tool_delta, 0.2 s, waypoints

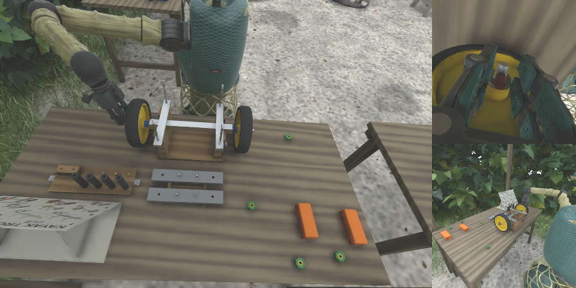R -318 627 549, 20 98 -1, 2 1 100, 27. Base. Camera 768, 6 82 57, 100 -8 0

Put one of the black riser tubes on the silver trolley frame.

R501500497500500500500 B500500500
